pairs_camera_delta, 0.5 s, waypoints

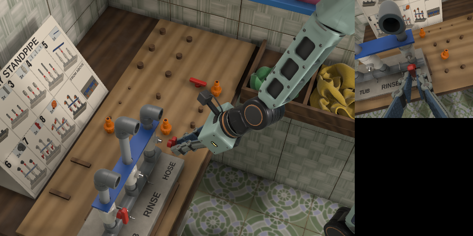R 9 68 1200, -59 30 75, 39 -71 59, 13. Base. Camera 1156, 0 -63 -78

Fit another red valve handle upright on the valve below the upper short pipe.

position x=-17 y=-3 z=+2 rotation rx=+0.0 ry=+0.4 rz=-0.3 grip=-13 | base forward=+0 left=+0 turn_left=+0.0
